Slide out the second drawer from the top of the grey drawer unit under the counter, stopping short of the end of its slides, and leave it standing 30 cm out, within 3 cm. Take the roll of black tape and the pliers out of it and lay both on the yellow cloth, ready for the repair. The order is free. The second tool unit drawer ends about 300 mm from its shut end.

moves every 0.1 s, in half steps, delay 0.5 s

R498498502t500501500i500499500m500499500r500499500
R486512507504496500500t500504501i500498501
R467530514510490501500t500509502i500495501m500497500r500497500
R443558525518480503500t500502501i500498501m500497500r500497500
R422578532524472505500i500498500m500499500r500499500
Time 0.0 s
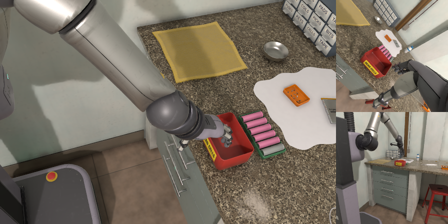C554 R528645335500600500594500534081t513490603i518589604m503590605r489590602e454550335

R412594539526470505500t500501500i500499500r500497500e553530487
R409600545526470503500t500509501i500495501m500498500r500494500
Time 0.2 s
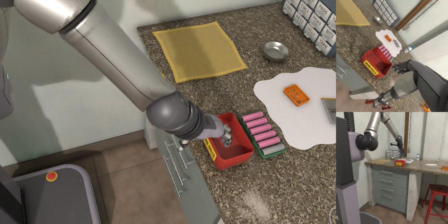C554 R528645335500600500594500534081t513490603i518588605m503589605r489589602e454550335

R415606549524474501500t500503500i500496500m500496500r500497500
R423612552522478497500t500502500i500496500m500495500r500496500
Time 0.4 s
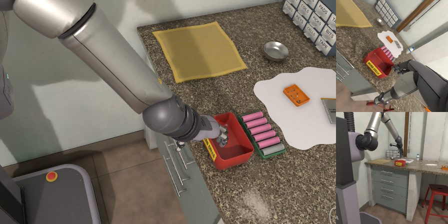C554 R525647336499600503593499537079t513495605i518585605m503588605r490588602e454550333

R435618554517488489500t500501499i500498499m500495500r500495500
R451624559513496481500i500497500m500495500
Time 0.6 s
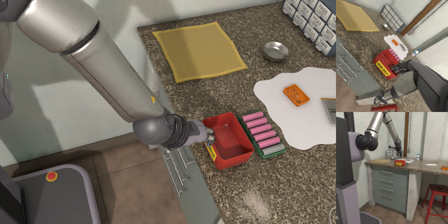C554 R519654339497599510590498544079t513494605i518585605m503587605r490587602e457551329

R468626562508508472500t500503500i500496500m500495500r500495500e572640574
R484626565502518466500t500504500i500495500m500495500r500495500
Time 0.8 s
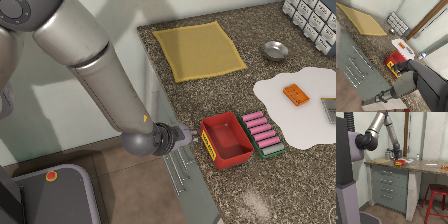C554 R511663343495598517586496552072t513499605i518582606m503586605r490583602e462554329

R496624568498526462500t500505500i500496500m500495500r500495500
R502624572496530462500i500496500m500495500r500495500
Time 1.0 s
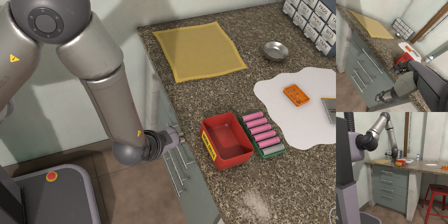C554 R505672348494597523582492556069t513499605i518580606m503583605r490581602e468559330

R508622579496530464500t500504500i500495500m500495500r500495500
R511620585498528468500t500504500m500495500r500495500
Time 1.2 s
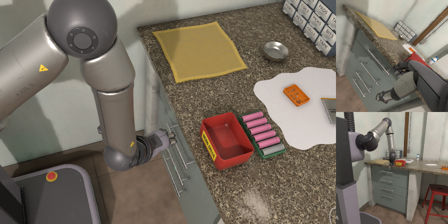C554 R501682353499596527581485557065t513501605i518578605m503580605r490578602e476568334

R515616589500526470500t500504500i500496500m500495500r500495500e486652531
R519612589499524474500t500504500i500495500m500495500r500496500e486646507
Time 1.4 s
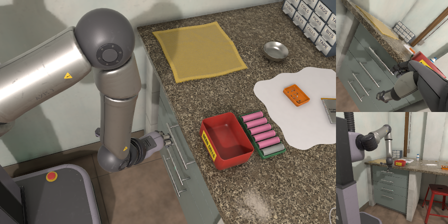C554 R501692358510596527582477552060t513503605i518575605m503577605r490575602e481580341

R520596577499520478500t500504500i500495500m500495500r500497500e480626501
R517574559499516482500t500504500m500496500e476600501
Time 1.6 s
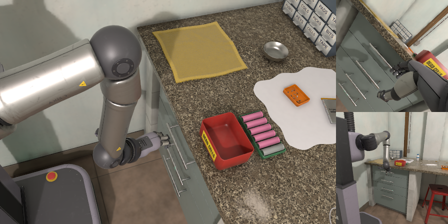C554 R502702364522594525583469546055t513506605i517572605m503573605r490572602e483593347

R512546539501510488500i500498500m500499500e478564505
Rt500511498i500493499m500497499
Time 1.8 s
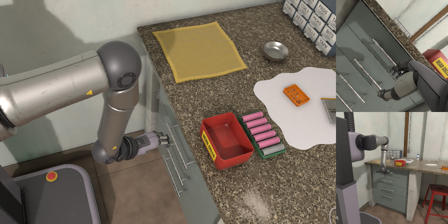C554 R503712370532592522583461540050t513508605i517570605m503570605r490568602e483606352

Rt499500500i500499500m500499500
Rt500499500i500501500
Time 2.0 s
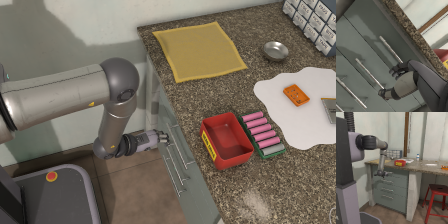C554 R505721378540589520583455534044t513510605i517567605m504567605r490566602e482618354

hold
Rt500499500i500502500
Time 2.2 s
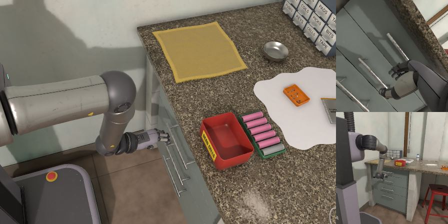C554 R507727382545587517582451531040t513512605i517565605m504565605r490565602e480627354

R504502502t500501500i500501500r500499500
R520510509t500501500i500499500
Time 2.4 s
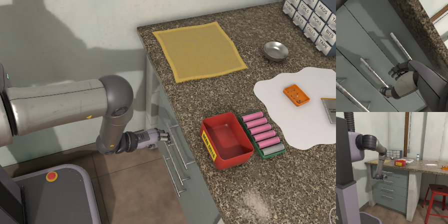C554 R507729384547587517581450530033t513517604i517561605m504564605r490565602e478631354

R537522516i500499500r500498500
R557536521t500505500i500497500m500498500
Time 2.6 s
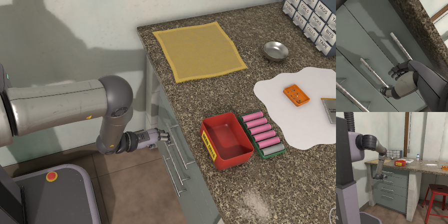C554 R507729384547587517581450530036t513515604i517563605m504564605r490565602e478631354

R567544526t500501500i500499500m500499500
R563548524t500506499i500497499m500498499
R549544519t500499500i500501500m499500500
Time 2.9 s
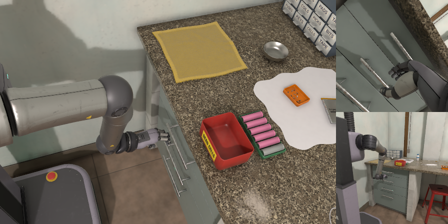C554 R507729384547587517581450530037t513515604i517564605m504564605r490565602e478631354

R535540512m500500501
R524532509m500501501
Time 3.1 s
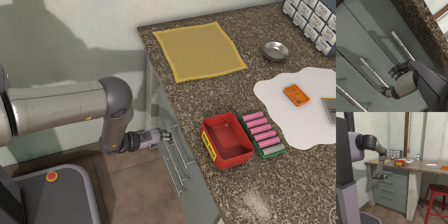C554 R510730385547587517581450530036t513515604i517563605m504564605r490564602e478633354

R514522505
hold
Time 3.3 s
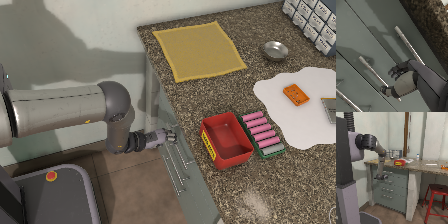C554 R514733387547587517581450530033t513517604i517562605m504563605r490563602e476637353

hold
Rt500505500i500495500m500494499r500495500
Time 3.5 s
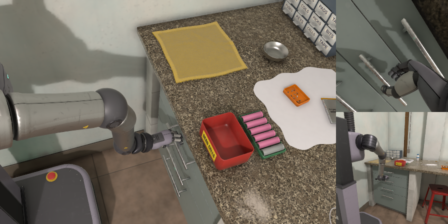C554 R520738389547587517581450530030t513519604i517561605m503562605r490563602e474641352

hold
Ri500495500m500494500r500495500
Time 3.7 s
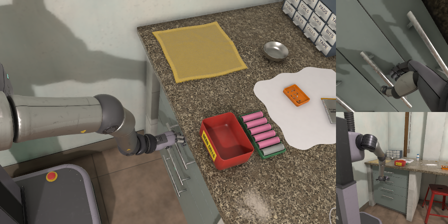C554 R522741390547587517581450530033t513517604i517562605m503563606r490563602e472646351

Rt500504500i500495500m500495500r500495500
Ri500495500m500495500r500495500
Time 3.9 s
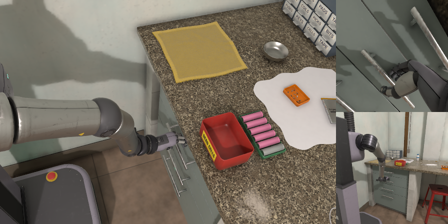C554 R523742390547587517581450530033t513517604i517563605m503563606r490563602e471647351

Rt500504500i500495500m500495500r500495500
Rt500504500i500495500m500495500r500495500
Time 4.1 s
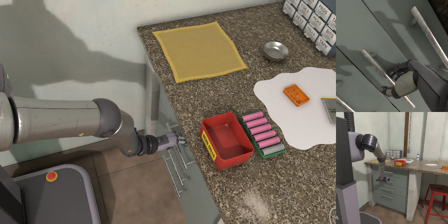C554 R523743390547587517581450530032t513518604i517562605m503562606r490562602e471648351

Rt500504500i500495500m500495500r500495500
Rt500504500i500495500m500495500r500495500
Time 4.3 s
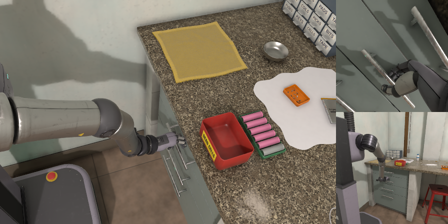C554 R523743390547587517581450530024t513521604i517558605m503557605r490558602e471648351

Rt500504500i500495500m500495500r500499500
Rt500504500i500494500m500499500
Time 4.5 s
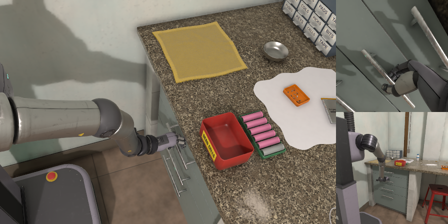C554 R523743390547587517581450530019t513523604i517555605m503554605r490555602e471648351

Rt500504500i500499499m500501499
Rt500501500i500497499m500498499r500499499
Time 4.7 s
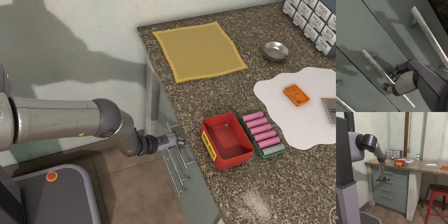C554 R523743390547587517581450530014t513525604i517552605m503551605r490552602e471648351

Rt501515494i499489495m500492497r500497499
Rt503527486i499480491m501488495r500495498
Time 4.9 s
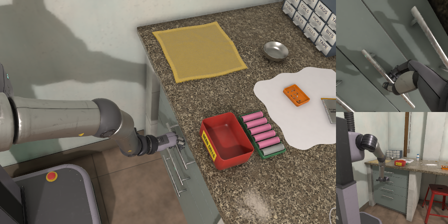C554 R523743390547586517581450530010t513527604i517550605m503549605r490550603e471648351

Rt505534479i498476487m501487493r501494498
Rt505531481i499477488m501489494r501494498
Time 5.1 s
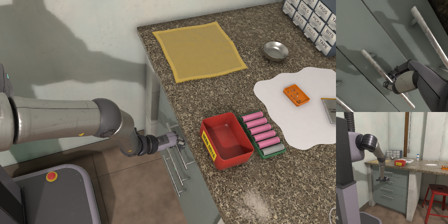C554 R523743390547586517581450530006t513529605i518548606m503548606r490550603e471648351

Rr501494498
hold
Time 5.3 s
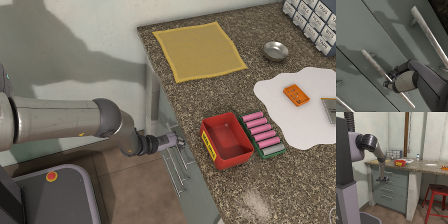C554 R523743390547587517581450530005t513530605i518548606m503548605r490550603e471648351

Rt504528483
hold
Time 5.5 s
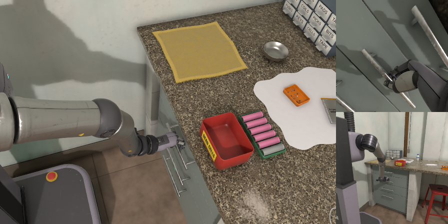C554 R523743390547587517581450530000t513533604i517546605m503546605r489549602e471648351

hold
R490490497
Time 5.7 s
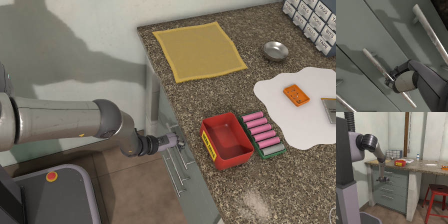C554 R524744390547587517582450530000t513535603i517545605m503544604r490548602e471648351

R480490495
R461490488500500500500i498477488r500494497
R439490481t504529481i498478488r500495498
R410492469498500502500
R384490461498500504500
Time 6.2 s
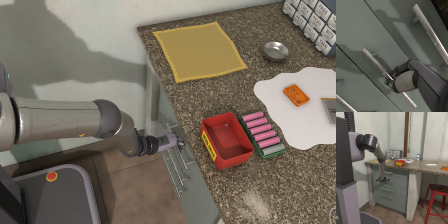C554 R524744390547587517582450530000t513536603i518545605m504544604r490548602e471648350

R378488459498500504500
R386488462
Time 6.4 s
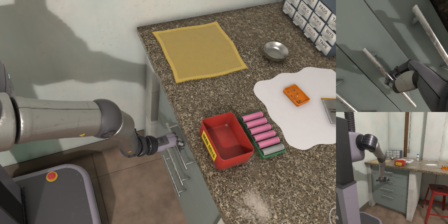C554 R523744390547587517581450530000t514536602i518546605m504544605r490548602e471648351

R390488462500502502500t504529481i498480490m500493496
R384490459500502504500e500504496
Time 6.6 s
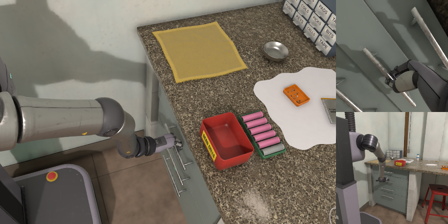C554 R520744389547587517581450530000t514537602i518548606m504546605r489550603e472647351

R380488457498500504500e501514486
R380490457498500504500e497520486
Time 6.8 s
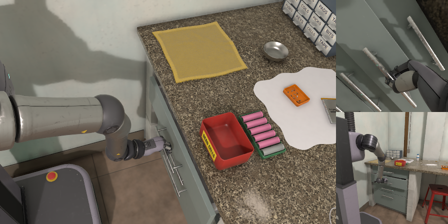C554 R509744385545588517582452531000t514536602i518545605m504543604r490548602e473645352

R380488459e488524491
R382488459500500504500
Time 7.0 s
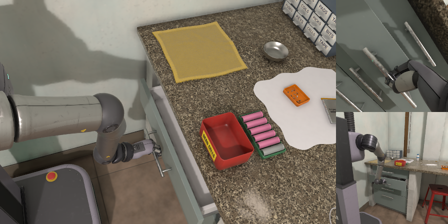C554 R501744382544588516583453531000t514536602i518545605m504543604r490547602e472644352

R382490459498500504500
R382490459498500504500
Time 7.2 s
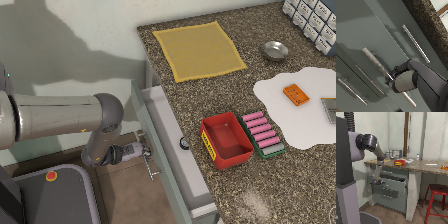C554 R492744378543589516583454530000t513536602i518545605m504543604r490548602e472645352

R384490459
R390488462500500504500
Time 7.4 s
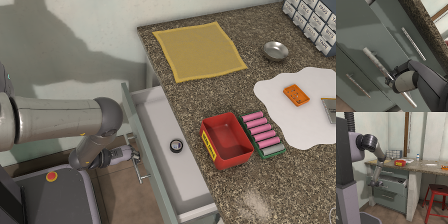C554 R483744375542589515584455531000t513536602i518545605m504543604r490548602e472647351

R408490469
R429490476
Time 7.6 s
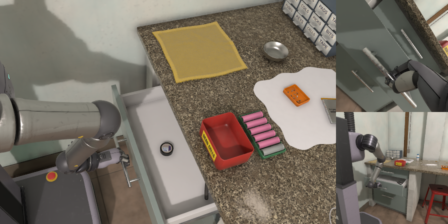C554 R474744372541590515584456531000t513536602i518545605m503543604r489548602e470649350

R451490483
R467490490t505530480
